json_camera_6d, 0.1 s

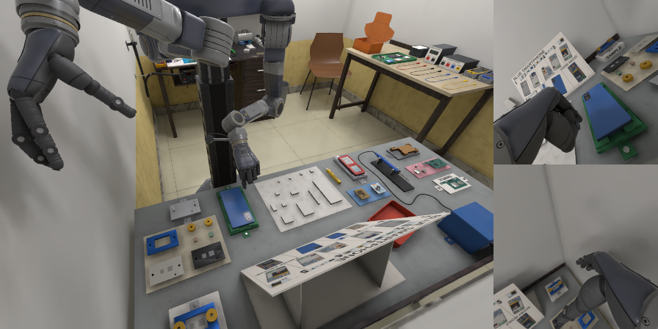R -218 -44 315, 53 75 40, -55 67 -50, 96, tips 15 -12 123, 21 106 124, 4 106 125, -13 107 122, -28 104 102. L -6 75 792, 11 92 38, -31 -34 89, 0, tips 21 -44 80, 18 -47 124, 6 -44 74, -10 -40 66, -22 -39 60. Base. Camera 654, 1 -73 -68
{"right": {"position": [-0.218, -0.044, 0.315], "rotation": [0.644, -0.044, -0.764, -0.551, 0.665, -0.503], "gripper": 0.096, "thumb": [0.015, -0.012, 0.123], "index": [0.021, 0.106, 0.124], "middle": [0.004, 0.106, 0.125], "ring": [-0.013, 0.107, 0.122], "little": [-0.028, 0.104, 0.102]}, "left": {"position": [-0.006, 0.075, 0.792], "rotation": [-0.945, 0.220, -0.242, -0.306, -0.335, 0.891], "gripper": 0.000, "thumb": [0.021, -0.044, 0.080], "index": [0.018, -0.047, 0.124], "middle": [0.006, -0.044, 0.074], "ring": [-0.010, -0.040, 0.066], "little": [-0.022, -0.039, 0.060]}, "base": [0.000, 0.000, 0.000]}

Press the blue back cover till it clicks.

{"right": {"position": [-0.218, -0.044, 0.315], "rotation": [0.644, -0.044, -0.764, -0.551, 0.665, -0.504], "gripper": 0.096, "thumb": [0.015, -0.012, 0.123], "index": [0.021, 0.106, 0.124], "middle": [0.004, 0.106, 0.125], "ring": [-0.013, 0.107, 0.122], "little": [-0.028, 0.104, 0.102]}, "left": {"position": [-0.005, 0.072, 0.786], "rotation": [-0.968, 0.163, -0.192, -0.243, -0.410, 0.879], "gripper": 0.000, "thumb": [0.022, -0.044, 0.081], "index": [0.018, -0.047, 0.125], "middle": [0.006, -0.044, 0.074], "ring": [-0.010, -0.040, 0.067], "little": [-0.022, -0.038, 0.060]}, "base": [0.000, 0.000, 0.000]}
